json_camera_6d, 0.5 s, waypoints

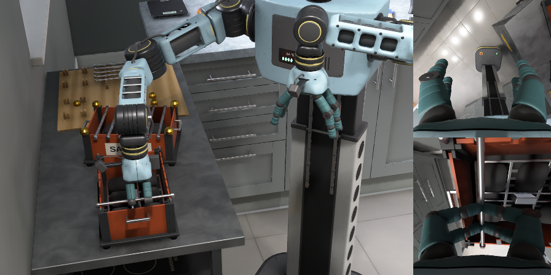R -156 156 1443, 4 89 45, -16 -44 88, 0, tips 19 -7 107, 19 7 107, -19 7 107, -19 -7 107. L 216 -33 1330, 4 86 52, -87 -22 44, 112, tips 19 66 131, 19 -66 131, -19 -66 131, -19 66 131. Base. Camera 960, -4 -86 -51
{"right": {"position": [-0.156, 0.156, 1.443], "rotation": [-0.986, 0.107, -0.130, -0.164, -0.440, 0.883], "gripper": 0.000, "thumb": [0.019, -0.007, 0.107], "index": [0.019, 0.007, 0.107], "middle": [-0.019, 0.007, 0.107], "ring": [-0.019, -0.007, 0.107]}, "left": {"position": [0.216, -0.033, 1.330], "rotation": [-0.490, 0.467, -0.736, -0.871, -0.224, 0.438], "gripper": 0.112, "thumb": [0.019, 0.066, 0.131], "index": [0.019, -0.066, 0.131], "middle": [-0.019, -0.066, 0.131], "ring": [-0.019, 0.066, 0.131]}, "base": [0.000, 0.000, 0.000]}

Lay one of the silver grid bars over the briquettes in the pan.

{"right": {"position": [-0.156, 0.161, 1.445], "rotation": [-0.986, 0.107, -0.130, -0.164, -0.439, 0.883], "gripper": 0.000, "thumb": [0.019, -0.003, 0.105], "index": [0.019, -0.001, 0.101], "middle": [-0.019, 0.000, 0.102], "ring": [-0.019, 0.000, 0.102]}, "left": {"position": [0.216, -0.033, 1.330], "rotation": [-0.490, 0.466, -0.736, -0.871, -0.224, 0.438], "gripper": 0.112, "thumb": [0.019, 0.066, 0.131], "index": [0.019, -0.066, 0.131], "middle": [-0.019, -0.066, 0.131], "ring": [-0.019, 0.066, 0.131]}, "base": [0.000, 0.000, 0.000]}
